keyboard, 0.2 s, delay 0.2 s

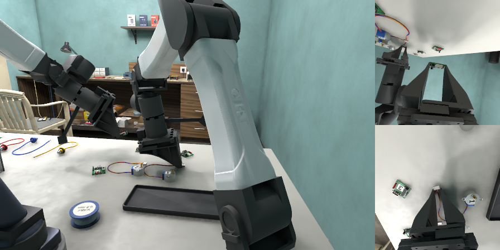R -16 279 566, 18 98 0, 2 0 -100, 14. L -215 226 656, 79 57 23, -31 4 95, 34. Camera 1092, 1 29 96, 100 -2 0

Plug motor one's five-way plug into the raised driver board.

R> d1 r1 s3 k1 x4 L> d1 s1 x10
